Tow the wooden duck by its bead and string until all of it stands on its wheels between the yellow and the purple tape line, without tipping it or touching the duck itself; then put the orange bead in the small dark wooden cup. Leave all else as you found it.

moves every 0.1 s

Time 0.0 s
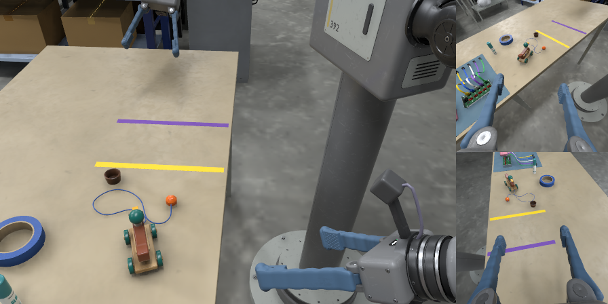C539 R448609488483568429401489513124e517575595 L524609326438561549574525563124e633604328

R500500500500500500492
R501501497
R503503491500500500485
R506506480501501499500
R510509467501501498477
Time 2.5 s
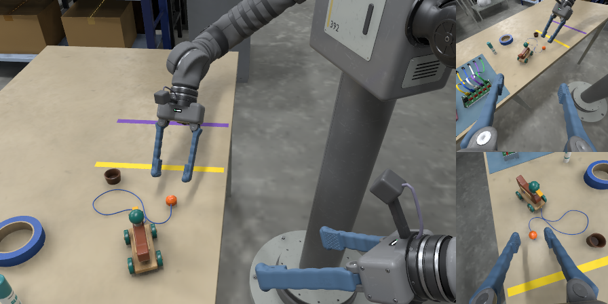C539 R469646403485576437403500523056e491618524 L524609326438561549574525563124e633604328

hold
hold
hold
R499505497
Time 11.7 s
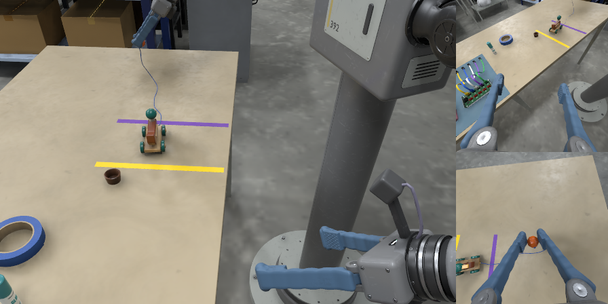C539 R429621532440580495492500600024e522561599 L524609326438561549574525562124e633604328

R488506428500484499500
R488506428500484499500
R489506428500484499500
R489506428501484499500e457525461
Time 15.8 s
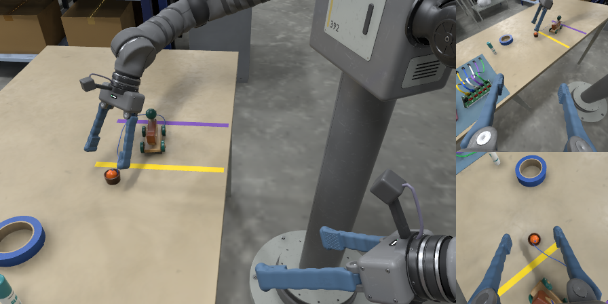C539 R429642418470585456417500556102e477593525 L524609326438561549574525563124e633604328

R510447515
R510452516
R509463513
R507474509
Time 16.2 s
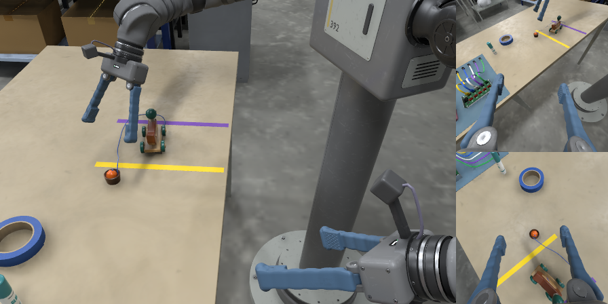C539 R432628422470584456417500556124e475585531 L524609326438561549574525563124e633604328

R504486505
hold
hold
hold
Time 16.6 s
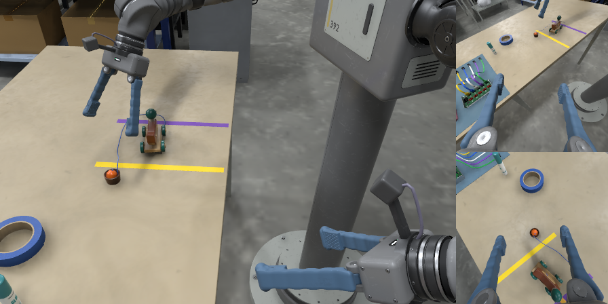C539 R433625424470585456417500556124e475583532 L524609326438561549574525563124e633604328

hold
hold
hold
hold
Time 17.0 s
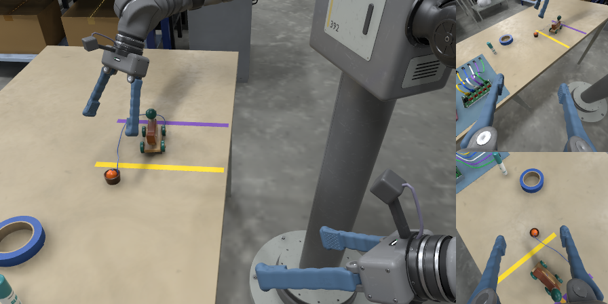C539 R433625424470585456417500556124e475583532 L524609326438561549574525563124e633604328

hold
hold
hold
hold
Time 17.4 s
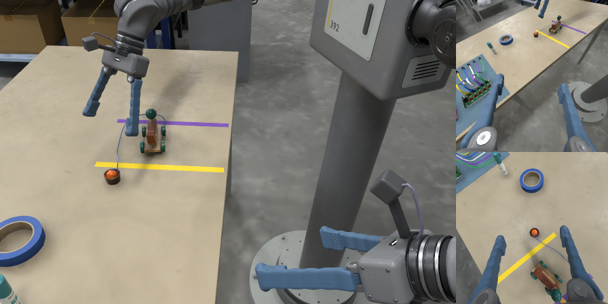C539 R433625424470585456417500556124e475583532 L524609326438561549574525563124e633604328

done
